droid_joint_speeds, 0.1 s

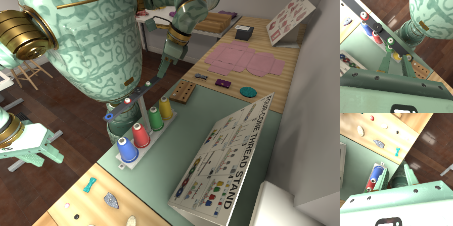R joints 138 105 -124 135 130 -123 123, 289 -418 242, 1 2 -100, -74 -67 -2, 42. L joints 98 19 -85 98 150 -104 -38, 369 -12 304, -39 -23 -89, -50 87 0, 30. Torso joints 331. Base. Camera 668 -369 604, -41 52 -75, 83 56 -6

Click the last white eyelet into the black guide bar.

[0.00, 0.00, 0.00, 0.00, 0.00, 0.00, 0.00, 0.62, -0.23, 0.63, -0.02, 0.37, -0.13, -0.07, -0.23, 0.67, 0.000, 0.000, 0.000, 0.00]
